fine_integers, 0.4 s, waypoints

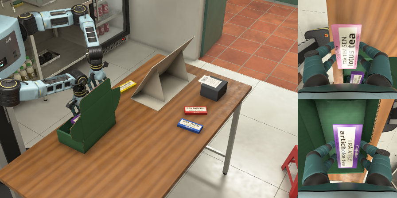R 492 30 886, -1 0 -100, -99 16 1, 50, tips 19 -32 131, 19 34 131, -19 33 131, -19 -33 131. L 473 222 911, 0 -1 -100, 99 -13 0, 49, tips 19 31 130, 19 -34 131, -19 -34 131, -19 32 131. Base. Camera 1302 -1031 1984, -32 73 -61, 92 39 0
49168,3048,88575,20316,-23846,-85,4976,1898,-3229,13095,1857,3366,13108,-1857,3315,13085,-1857,-3285,13083,47299,22155,91084,23554,20709,-77,4950,1875,3132,13044,1857,-3438,13090,-1857,-3375,13108,-1857,3200,13077,0,0,0

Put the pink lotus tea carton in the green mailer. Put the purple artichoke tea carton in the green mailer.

50646,2980,80885,20691,-23665,-4,3501,1896,-2052,12910,1857,1451,12720,-1857,1410,12696,-1857,-1457,12693,47300,22142,91083,23560,20711,-86,3457,1875,1949,12791,1857,-1453,12625,-1857,-1286,12633,-1857,1314,12601,-3,-7,1
